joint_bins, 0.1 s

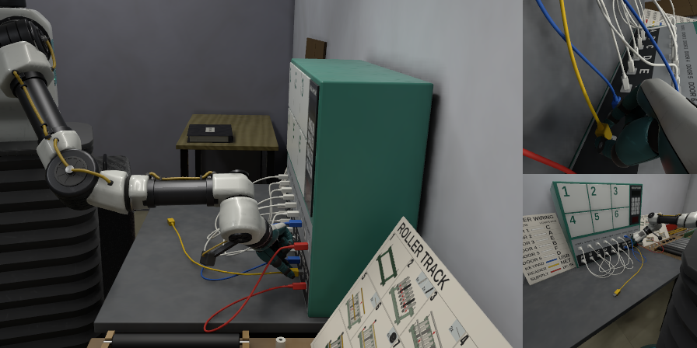R joints 17 40 69 83 -60 -117, 532 -452 872, 63 -14 -76, 22 97 1, 4, tips 16 33 125, 16 60 127, 6 44 65, -10 42 58, -21 41 53. Torso joints 432. Base. Camera 142 -1390 1386, 31 91 -28, 95 -32 2

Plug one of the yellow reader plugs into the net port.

128 128 128 128 128 128 0 128 128 128 128 127 127 128 128 128 128 128 128 128 128 128 128 128 128 128
